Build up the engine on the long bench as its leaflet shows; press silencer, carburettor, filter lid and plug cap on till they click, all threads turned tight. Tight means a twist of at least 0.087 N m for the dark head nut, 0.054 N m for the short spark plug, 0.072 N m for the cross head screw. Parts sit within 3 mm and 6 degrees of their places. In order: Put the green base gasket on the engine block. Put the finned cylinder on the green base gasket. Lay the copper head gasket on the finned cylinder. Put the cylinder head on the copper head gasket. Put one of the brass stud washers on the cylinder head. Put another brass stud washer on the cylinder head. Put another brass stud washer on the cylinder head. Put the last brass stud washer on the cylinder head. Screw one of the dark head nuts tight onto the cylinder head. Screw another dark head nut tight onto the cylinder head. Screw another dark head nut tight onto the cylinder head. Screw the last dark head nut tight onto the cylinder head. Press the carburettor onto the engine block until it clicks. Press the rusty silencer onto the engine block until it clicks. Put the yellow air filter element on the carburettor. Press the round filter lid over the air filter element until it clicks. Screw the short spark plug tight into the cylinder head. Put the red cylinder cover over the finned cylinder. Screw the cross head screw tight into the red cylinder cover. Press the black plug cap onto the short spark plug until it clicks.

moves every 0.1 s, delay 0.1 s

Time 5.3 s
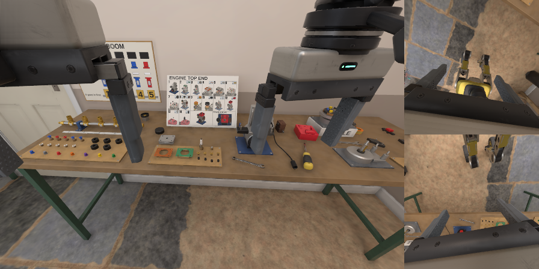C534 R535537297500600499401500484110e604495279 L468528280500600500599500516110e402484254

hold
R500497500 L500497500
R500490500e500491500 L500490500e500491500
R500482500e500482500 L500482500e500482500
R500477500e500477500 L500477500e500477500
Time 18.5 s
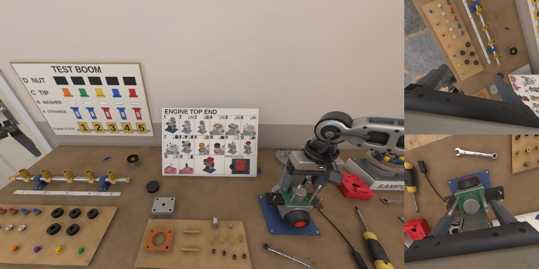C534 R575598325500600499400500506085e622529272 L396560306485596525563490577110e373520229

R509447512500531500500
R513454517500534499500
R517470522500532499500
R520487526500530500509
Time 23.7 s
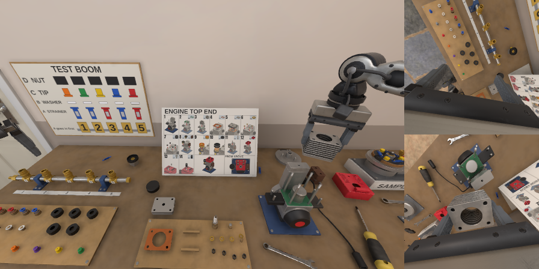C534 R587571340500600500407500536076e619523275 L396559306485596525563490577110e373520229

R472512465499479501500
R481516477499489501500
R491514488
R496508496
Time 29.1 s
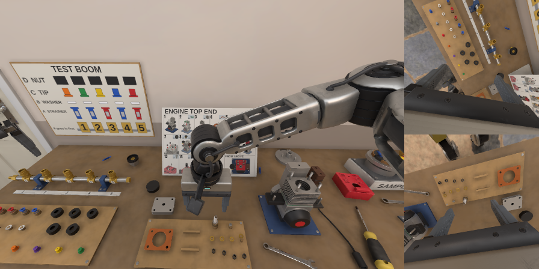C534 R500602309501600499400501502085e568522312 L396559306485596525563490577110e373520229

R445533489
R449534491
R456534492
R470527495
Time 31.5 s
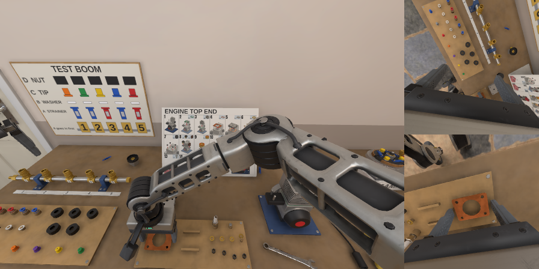C534 R468630303500600500400500502085e533544310 L396559306485596525563490577110e373520229

R500500500500500500480
hold
hold
hold
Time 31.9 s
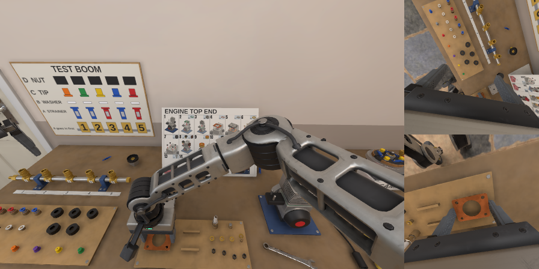C534 R468631303500600500400500502075e533544310 L396559306485596525563490577110e373520229

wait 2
R500495500
R502488500
R511479502
R523472505
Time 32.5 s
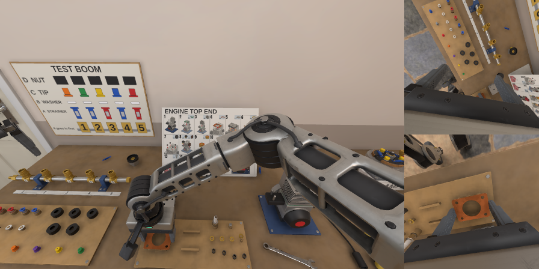C534 R469628303500600500400500502075e533542310 L396559306485596525563490577110e373520229

R535468507e537472508 Le500499500
R544468508e544469506
R548469509e551474503
R550470510e552476498
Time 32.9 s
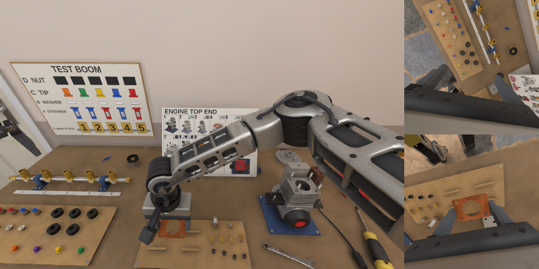C534 R482615306500600500400500502075e548531313 L396559306485596525563490577110e373520229

R551471510e554477493
R551473510
R551473510
R553474510
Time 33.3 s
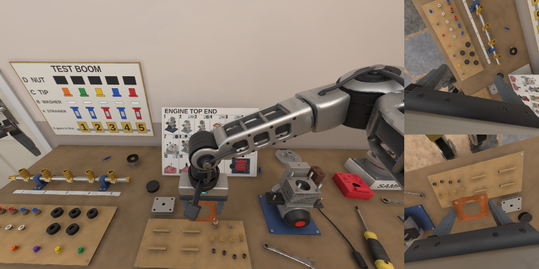C534 R504602310500600500400500502075e572522311 L396559306485596525563490577110e373520229

R553475510
R553476511e549492471
R554478511e547495467
R555479511e543500465
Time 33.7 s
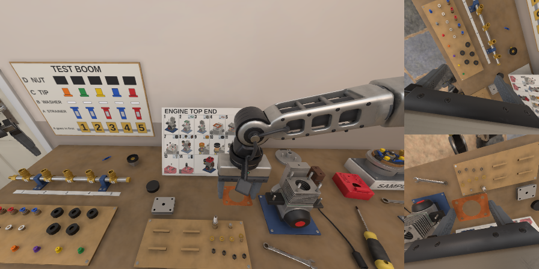C534 R527592315499600500400499502075e595518300 L396559306485596525563490577110e373520229

R555480511
R555482511
R556485512500500499500
R556488512
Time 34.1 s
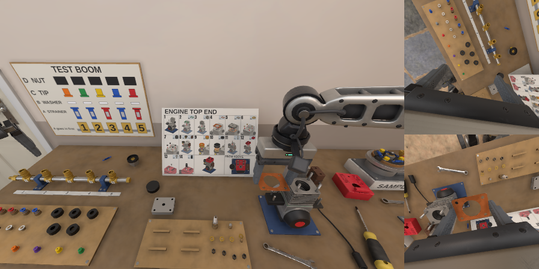C534 R550583319499600500400499502075e613520284 L396560306485596525563490577110e373520229

R552495510
R544502509
R528509506
R513512503
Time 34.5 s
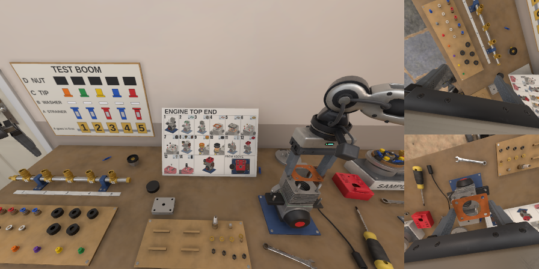C534 R572580323499600500400499502075e622526271 L396560306485596525563490577110e373520229

R505509501
hold
hold
hold
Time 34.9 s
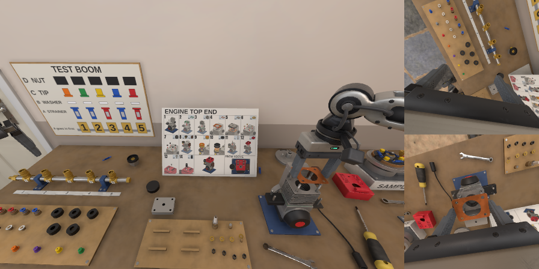C534 R575584324500600500400500502075e623528270 L396560306485596525563490577110e373520229

R499504501
R499509501
R499511501
R500510500
R500514500e499497501
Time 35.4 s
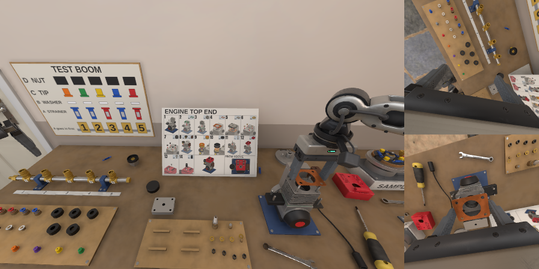C534 R575587324500600500400500502075e623528270 L396560306485596525563490577110e373520229

R500518500499499500500e499498502
R500514501
R500509500500500500500
hold
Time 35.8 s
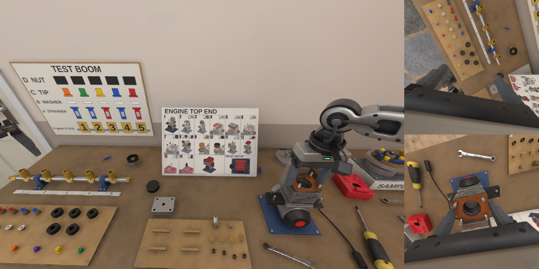C534 R575593324500600499400500501075e622527271 L396559306485596525563490577110e373520229

hold
R500500500
hold
R500500500500500500510
hold
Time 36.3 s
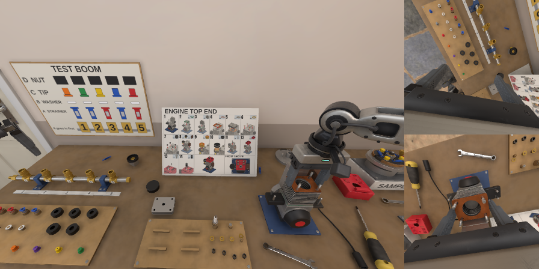C534 R575594324500600500400500502075e622528271 L396559306485596525563490577110e373520229

hold
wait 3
R500495500
R499488500
R495478500
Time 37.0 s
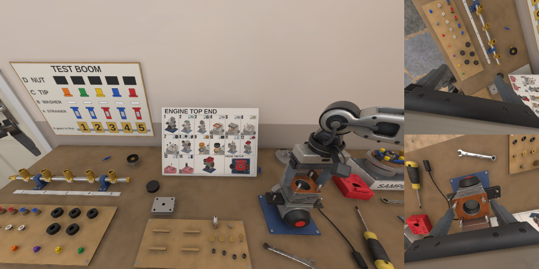C534 R575593324500600499400500502085e622528271 L396559306485596525563490577110e373520229

R489472500
R475473502
R461480503
R449492503
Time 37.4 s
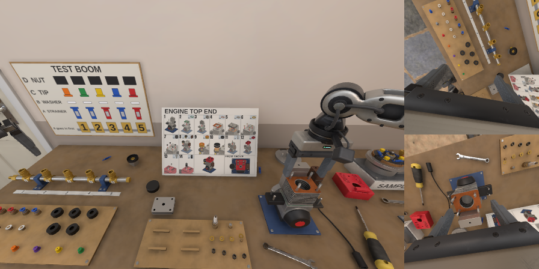C534 R569582325500600500400500502085e620524274 L396559306485596525563490577110e373520229

R442503503
R440510503e462485540
R440514503e457488539
R441518503e453495537
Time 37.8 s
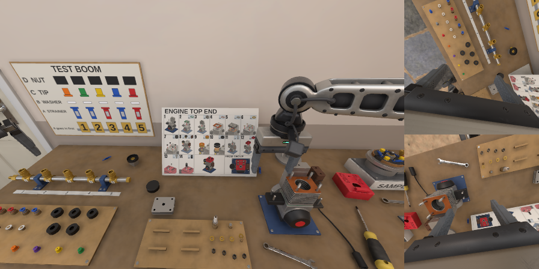C534 R546582326501600499400501502085e607517290 L396559306485596525563490577110e373520229

R441521504500499501507e451502534
R442523504e449506530
R443525504
R444526504501500501500
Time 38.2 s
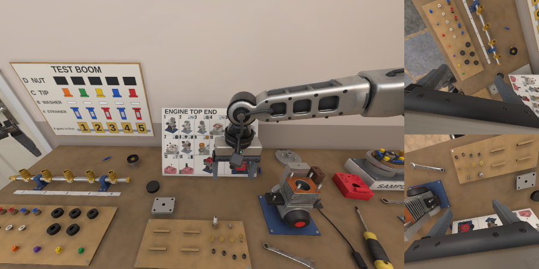C534 R520591328501600499400501501092e585517305 L396560306485596525563490577110e373520229

R444527504
R445529504
R445530504
R446532504
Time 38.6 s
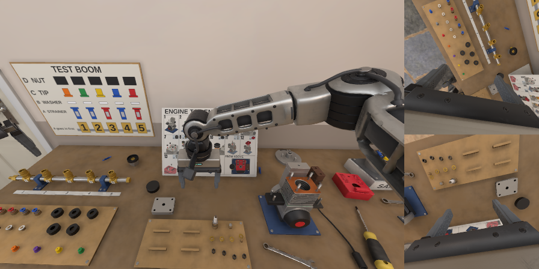C534 R496603329501600499400501501092e562525313 L396559306485596525563490577110e373520229

R448533504501499501500
R453533504
R460531504
R474526504
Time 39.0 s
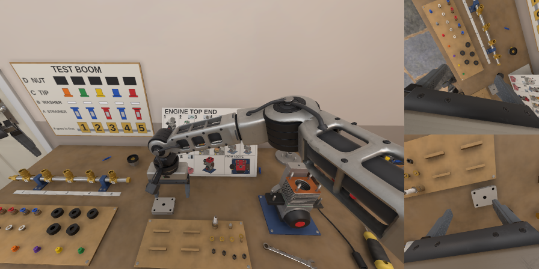C534 R473616330500600499400500500092e539537312 L396559306485596525563490577110e373520229

R487518503
R496510502
hold
hold
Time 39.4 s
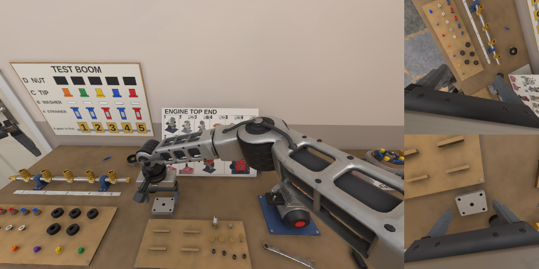C534 R466625330500600500400500500092e529544309 L396559306485596525563490577110e373520229

hold
R500504502
R500509502
R500515502
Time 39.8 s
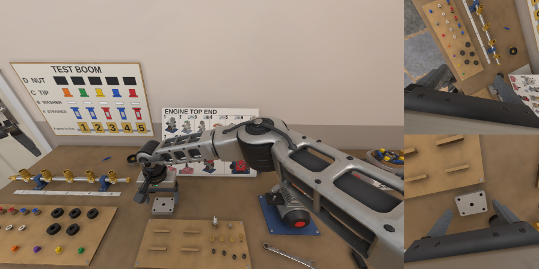C534 R466625331500600500400500500092e529544309 L396560306485596525563490577110e373520229

R501517503
R501514502
R500508501
hold
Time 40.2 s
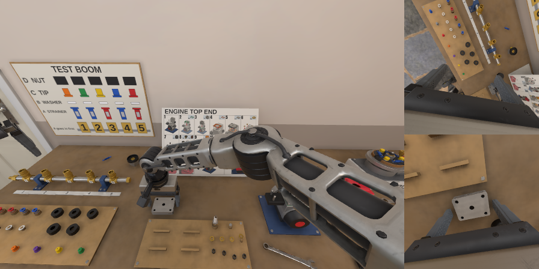C534 R466632332500600500400500500092e528548307 L396560306485596525563490577110e373520229

R500501500
R500500500500500500472
hold
hold
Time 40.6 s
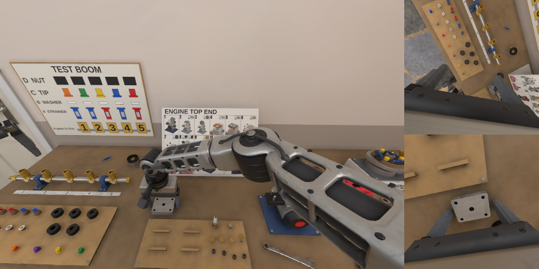C534 R466633332500600500400500500090e528549307 L396560306485596525563490577110e373520229

hold
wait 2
R500495500
R502488500
R510478499e513480509
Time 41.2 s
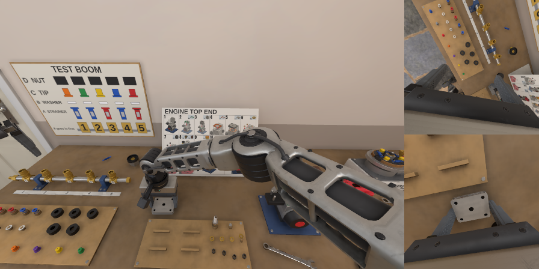C534 R466632332500600500400500500075e528549307 L396560306485596525563490577110e373520229

R521470498
R535465498
R544464497
R549466497
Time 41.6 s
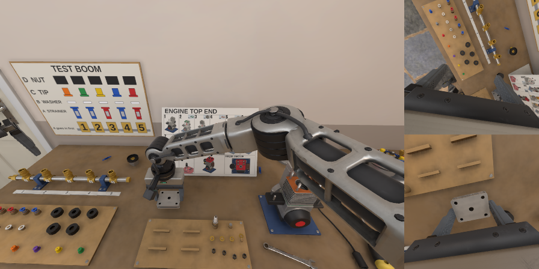C534 R475620331500600500400500500075e539538312 L396559306485596525563490577110e373520229

R551467497
R552468497500501499500
R553469496
R553471496499501500500e552478487
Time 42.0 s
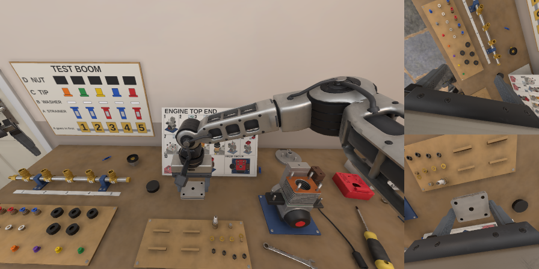C534 R496606330500600501400500500075e562526313 L396559306485596525563490577110e373520229

R554471497
R554472497
R555474496
R555475496
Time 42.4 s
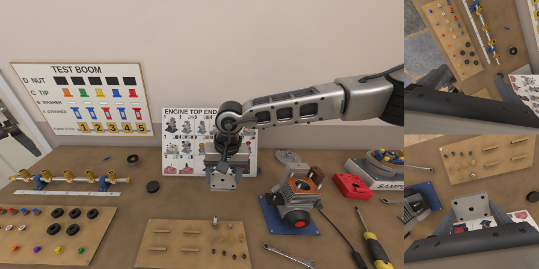C534 R519594328499600500400499501075e585519306 L396560306485596525563490577110e373520229

R556476496500501499500
R557477497e542497464
R557478497
R557481496
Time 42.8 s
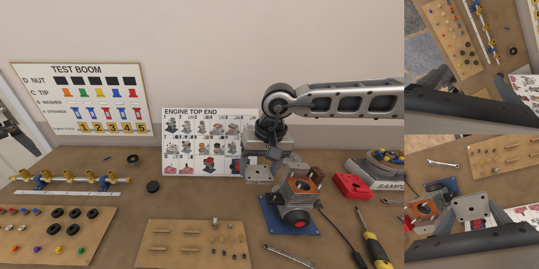C534 R543584327500600500400500502075e605517291 L396560306485596525563490577110e373520229

R558485496
R554492497
R545500497
R529507499
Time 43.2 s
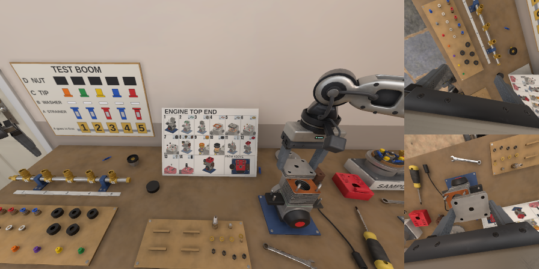C534 R567577325499600500400499502075e619523275 L396560306485596525563490577110e373520229

R515511500
R506508500
hold
R500500500
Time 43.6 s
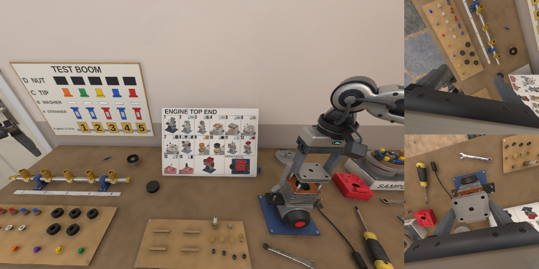C534 R575581325500600500400500502075e623526270 L396560306485596525563490577110e373520229

hold
R500500500
R500504500
R499509500501501500500
R499510500
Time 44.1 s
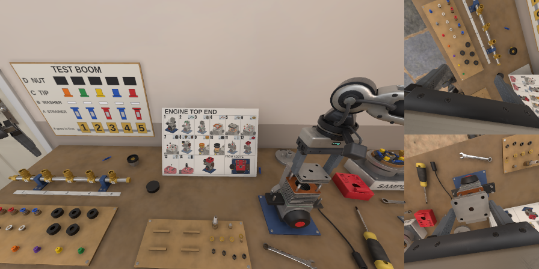C534 R575582325500600500400500502075e623527270 L396560306485596525563490577110e373520229

R500510500501500501500
R500514500
R500518500
R500515500
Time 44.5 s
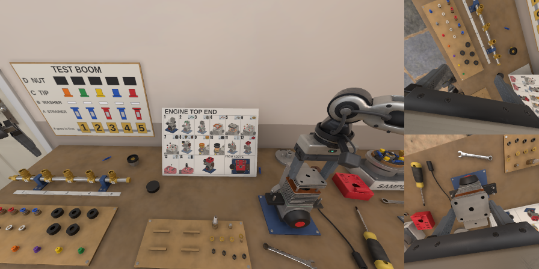C534 R575587325499600501400499503075e623528270 L396560306485596525563490577110e373520229

R500509500
hold
hold
hold
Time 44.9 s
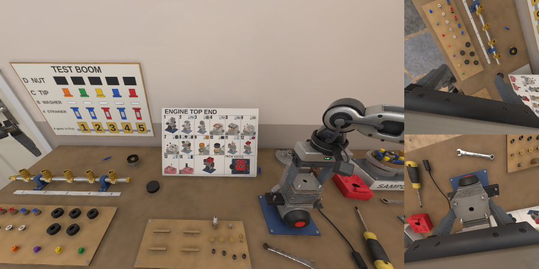C534 R575592325499600501400499503075e623529270 L396560306485596525563490577110e373520229

R500500500500500500512
hold
hold
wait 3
R500496499
